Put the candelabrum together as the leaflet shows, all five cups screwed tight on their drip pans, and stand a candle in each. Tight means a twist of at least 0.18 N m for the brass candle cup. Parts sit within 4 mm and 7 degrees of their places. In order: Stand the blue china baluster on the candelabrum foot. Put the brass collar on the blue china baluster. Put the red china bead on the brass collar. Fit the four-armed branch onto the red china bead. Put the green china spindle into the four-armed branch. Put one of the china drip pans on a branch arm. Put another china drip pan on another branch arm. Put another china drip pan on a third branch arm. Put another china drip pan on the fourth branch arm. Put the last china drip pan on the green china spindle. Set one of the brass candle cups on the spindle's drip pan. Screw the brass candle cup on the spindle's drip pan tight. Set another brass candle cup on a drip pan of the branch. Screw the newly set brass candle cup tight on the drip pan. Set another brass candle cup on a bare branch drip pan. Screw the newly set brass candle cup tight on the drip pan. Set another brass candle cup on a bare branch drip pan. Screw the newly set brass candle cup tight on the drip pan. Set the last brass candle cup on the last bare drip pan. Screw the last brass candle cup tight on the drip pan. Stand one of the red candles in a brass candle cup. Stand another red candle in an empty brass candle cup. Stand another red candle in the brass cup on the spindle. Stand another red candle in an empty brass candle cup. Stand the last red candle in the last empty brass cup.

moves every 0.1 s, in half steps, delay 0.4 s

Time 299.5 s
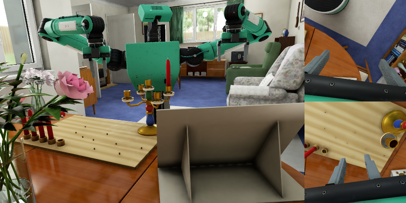C516 R442537484501600500600499510040e368482544 L597529508500600501599501489110e659494573

R402542478e476532522
R402540478e477530521
R402540478e481528519
R402542478e485526515
R409542479
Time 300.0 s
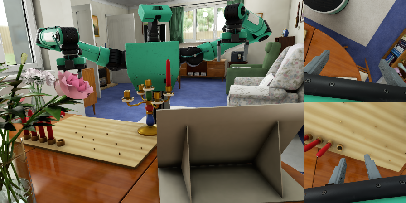C516 R413548477501600500600499510040e358492552 L597529507500600501599500489110e659494573

R433542486499500503500
R461540491
R485526497
hold
hold
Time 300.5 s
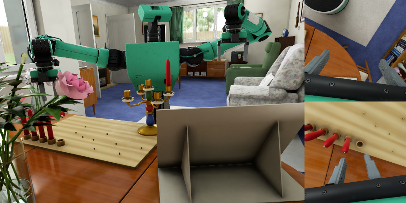C516 R388559471501600500600499510040e352501557 L597528507500600501599500489110e659494573

hold
hold
hold
hold
hold
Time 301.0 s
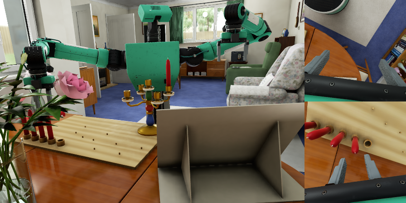C516 R383564469500600500599500510040e352503557 L597528508500600501599500489110e659494573

R503500501
hold
R501502502
hold
R499510503
R498526505499500498500
R498542505
R498550505e499506498
R500550504e500506496
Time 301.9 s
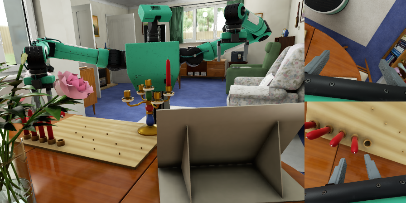C516 R383564469500600500600500510040e352503557 L597529507500600501599500489110e659494573

R501546506
R499542507
R498538505
R499528503
hold
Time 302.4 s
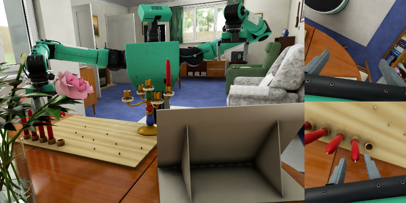C516 R383574470501600500599500510040e351506557 L597528507500600501599500489110e659493573

hold
hold
R499500503500500500469
hold
hold
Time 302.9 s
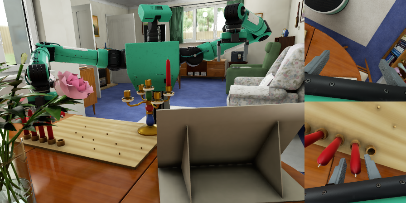C516 R383582471501600500600499510040e351509557 L597528507500600501599500489110e659494573

R501502502
R501490502
R501470502
R512454501
R532448501501500502500e510474490
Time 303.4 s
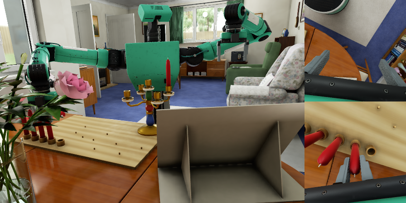C516 R383582471501600500600499510020e351509557 L597528507500600501599500489110e659494573

R558450498e518466479
R581456499e522466470
R592458498e527466465
R597458498e531464461
R598458500e534466459
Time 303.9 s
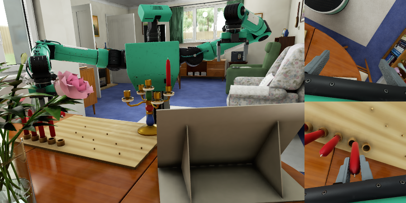C516 R387572470500600500600500510020e351506557 L597528508500600501599500489110e659494573

R598460500e536466458
R598460500e541464458
R597458498e545462457
R598458500e549466456
R597458498e551466456
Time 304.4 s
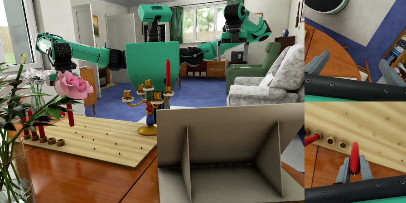C516 R411561470499600500600501510020e358497547 L597529507500600501599500489110e659493573

R595460499e555462459
R595460499e559462461
R596458501e563464461
R598458500e566466462
R597460498e570466465
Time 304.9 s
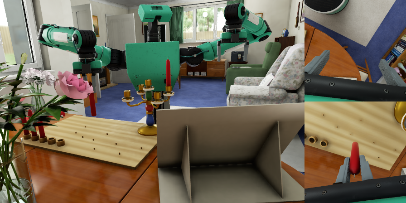C516 R435551469499600500600501510020e370488536 L597529507500600501599500489110e659494573

R595460499e571468466
R595458499e572470470
R596458501e576472473
R596460501e580474475
R595460499e582476479
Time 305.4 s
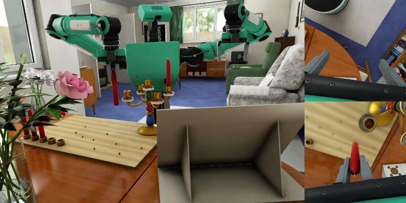C516 R463539468499600500600501510020e387479526 L597529507500600501599500489110e659494573

R595460499e584478479
R593460500e586482483
R580476500e574490485
R555504500e550500487
R528518501e527504490
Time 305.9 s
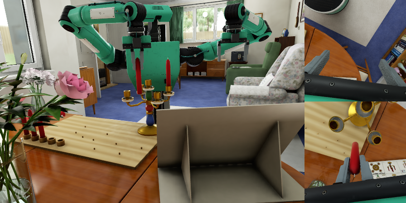C516 R489528468499600500600501510020e408472518 L597529507500600501599500489110e659493573

R510514501
R501504502499500498500
hold
hold
hold
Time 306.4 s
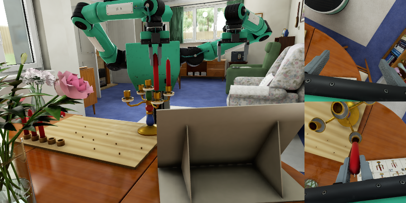C516 R505525467499600500600501510020e424470515 L597529507500600501599500489110e659493573

hold
R495502503
hold
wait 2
R497500504
R498502508
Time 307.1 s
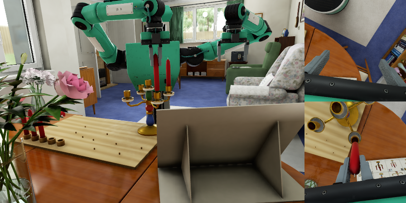C516 R505526467500600500600500510020e424471514 L597529507500600501599500489110e659493573

R499504510
R499504512
R499504512
R499506510
R499508507
R498510505
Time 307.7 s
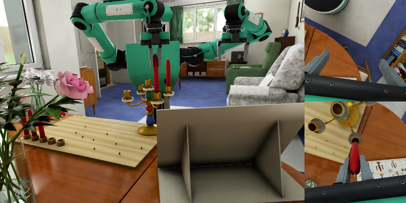C516 R504526468500600500600500510020e423470515 L597529507500600501599500489110e659493573

R497512504
R499512503
R499512503
R499512503
R497512504
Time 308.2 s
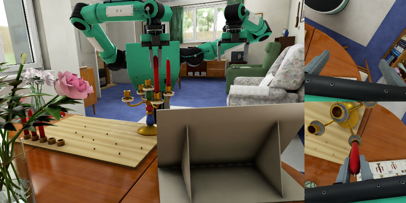C516 R505528470500600500600500510020e422471515 L597529507500600501599500489110e659493573

R497512504
R497512504
R498512501
R498512501
R498512501
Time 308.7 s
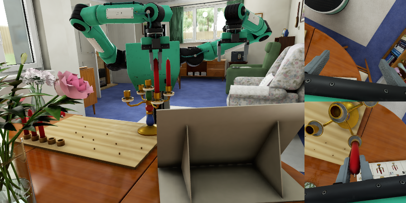C516 R505531470500600500600500510020e422472514 L597529507500600501599500489110e659493573

R497510504
R497506504
hold
hold
R498502501500500500520
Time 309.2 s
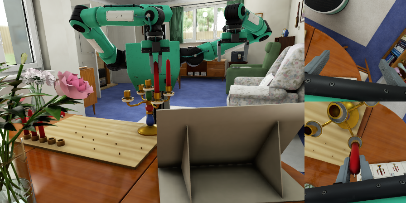C516 R505533470500600500600500510020e422473513 L597529507500600501599500489110e659493573

hold
hold
hold
hold
hold
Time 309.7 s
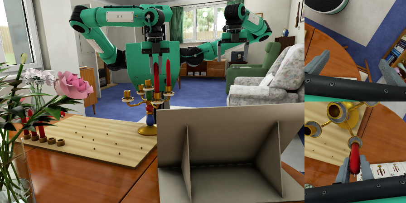C516 R505534470500600500600500510032e422474513 L597529507500600501599500489110e659493573

R497474504e504484512
R495444503e505472518
R491414505e505466522
R482404505e502468524
R454416504e478474528
R425444504e449484528
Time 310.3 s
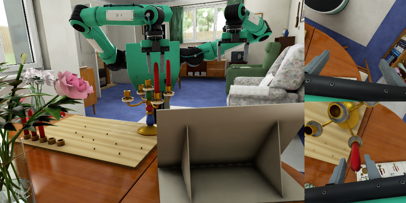C516 R504533470500600500600500510040e422473514 L597529507500600501599500489110e659493573

R401486506e426498527
R395522507e416512525
R395540507e415524523
R396542506e416526525
R396542506e419528528
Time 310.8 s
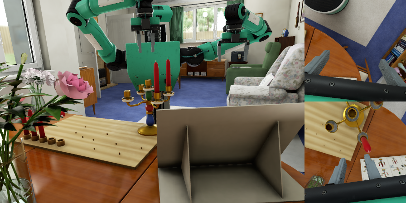C516 R496512470500600500600500510040e416466520 L597529507499600501599501489110e659493573

R396544506498500501500e421530531
R395546507e425532534
R395544507e429534536
R396542506e432534539
R396542506e438536540
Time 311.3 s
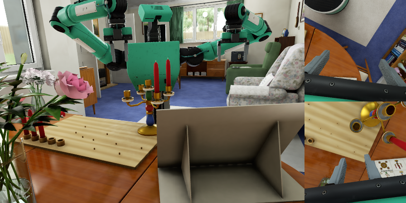C516 R466521471500600500600500510040e393471527 L597529507500600501599501489110e659494573

R395544507e440538541
R395544507e444538544
R396544506e449536544
R396544506e453536544
R396542506e456536544
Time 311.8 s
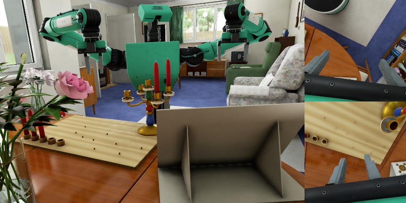C516 R438532472500600499599500510040e373481538 L597529507500600501599501489110e660494573

R396542506e460536544
R396544506e464538542
R396544506e469536539
R396542506e473534538
R397542508e476532536
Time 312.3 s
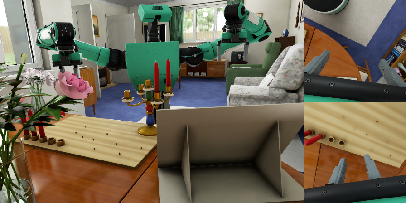C516 R411543473500600499599500510040e359492550 L597528507500600501599500489110e660494573

R397544508e480528534
R404546507e484524529
R428546505
R457542505
R481526503
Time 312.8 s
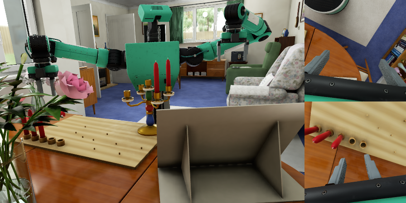C516 R386553474500600499599500510040e350502561 L597528508500600501599500489110e659494573

hold
hold
hold
hold
R501502502
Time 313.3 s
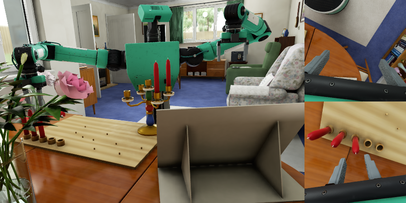C516 R370564475500600499599500510040e347508566 L597528507500600501599500489110e659494573

R503502501
R504502500
hold
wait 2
R499518503
R500536504
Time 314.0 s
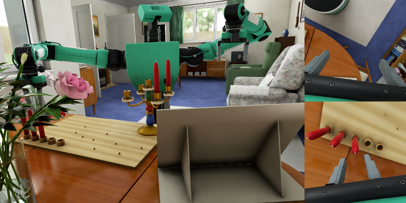C516 R370564475500600499599500510040e347508566 L597528508500600501599500489110e659494573

R498548505502500499500
R498550505
R498548505
R501544506
R501540506e501500497
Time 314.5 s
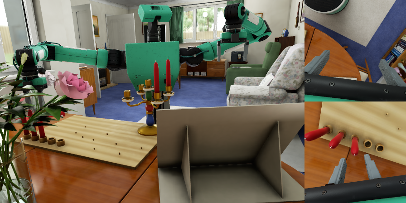C516 R370567475500600499599500510040e347509566 L597528508500600501599500489110e659494573

R500534504e501500497
R501520502
hold
hold
hold
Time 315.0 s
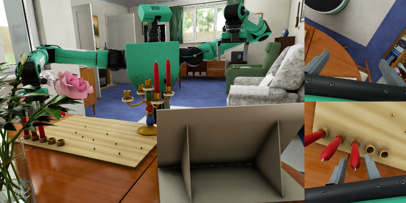C516 R370580476500600500599499510040e347512566 L597528508500600501599500489110e659494573

hold
R499500503500500500469
hold
hold
hold
R500498500
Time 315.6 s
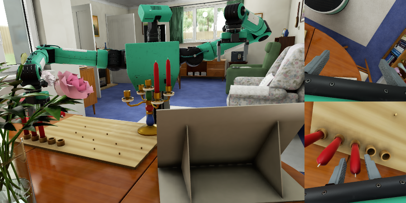C516 R370582476501600500599499510040e347512565 L597528508500600501599500489110e659494573

R501478502499500503500
R505456502
R525444505
R547444507
R573446508e510470485
R590446511e514466479
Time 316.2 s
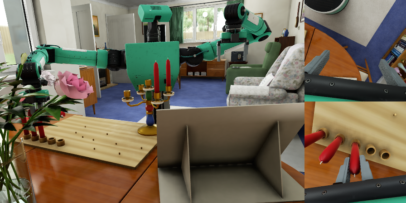C516 R370579476500600500599500510020e347512566 L597528507500600501599500489110e659494573

R598448513e516466475
R599448515e521464471
R598446513e523462467
R598446513e526462463
R598448513e529460461
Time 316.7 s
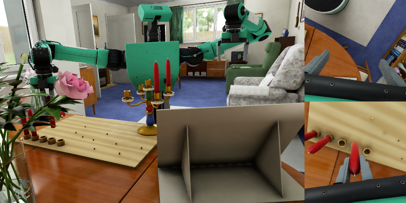C516 R387564478499600500599501510020e348506564 L597528507500600501599500489110e659493573

R598448513e534454461
R596448514e538452461
R596448514e543450461
R596448514
R598446513
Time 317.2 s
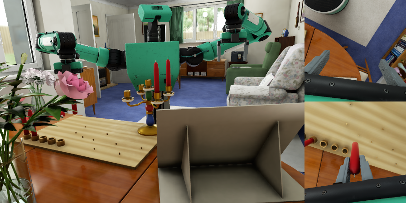C516 R413550481499600500599501510020e354497556 L597529507500600501599500489110e659493573

R596448514
R596448514e558448464
R596448514e564446468
R596446514e567450468
R599448515e570452469
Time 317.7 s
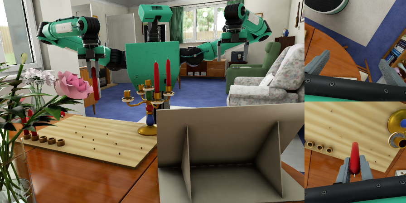C516 R438536485499600500599501510020e366485545 L597529507500600501599500489110e659493573

R599452515e572454470
R601458514e577458470
R601464514e581462472
R601468514e584466475
R599472515e583470478
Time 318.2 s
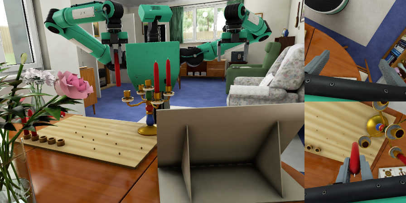C516 R464522488499600500599501510020e382472536 L597529507500600501599500489110e659493573

R576494511e563482482
R548516508e537494485
R518518504e516502491
R504508503e505502497
R499502503499500498500
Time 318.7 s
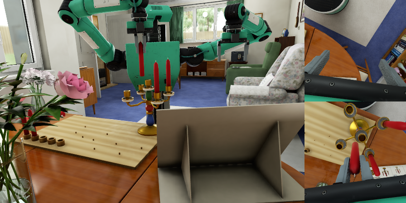C516 R489513491498600500599502510020e404462529 L597529507500600501599500489110e659493573

hold
hold
R497502506
R497504511501500497500
R496506514
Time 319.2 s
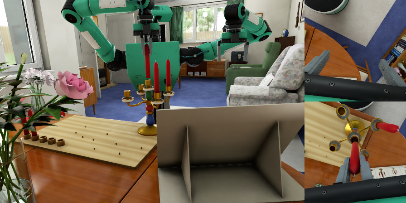C516 R496515492499600500600501510020e409462527 L597529507500600501599500489110e659493573

R496506514
R498506513
R499506512
R499510507
R497512504
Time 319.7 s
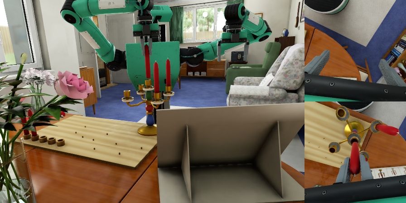C516 R495516493501600500599499510020e408462527 L597529507500600501599500489110e659493573

R496514502
R497512504
R499512503
R499512503
R499514503
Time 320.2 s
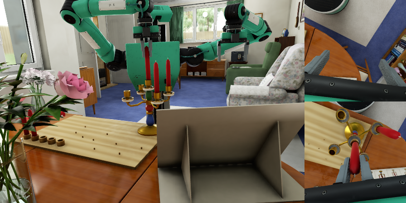C516 R495518495500600500600500510020e407462527 L597529507500600501599500489110e659493573

R499514503
R499512503e502498499
R499512503
R499512503
R499514503
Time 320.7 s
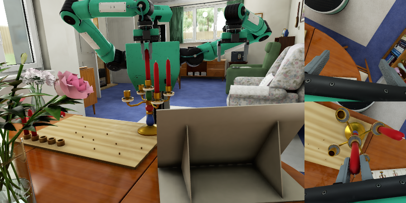C516 R495521495500600500599500510020e407463526 L597529507500600501599500489110e659493573

hold
hold
hold
R499502503499500498520
hold
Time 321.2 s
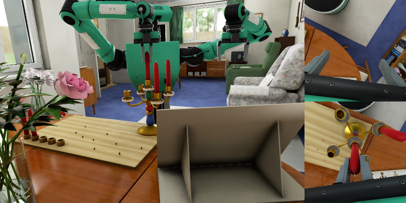C516 R495524495500600500599500510020e407463526 L597529507500600501599500489110e659493573

hold
hold
hold
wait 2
R497500504
R495500503
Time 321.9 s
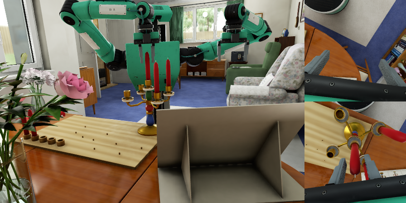C516 R495524495500600500599500510040e407464525 L597529507500600501599500489110e659493573

hold
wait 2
R497476504
R495448503501500502500
R492420502e508472523
R486406503e505470529
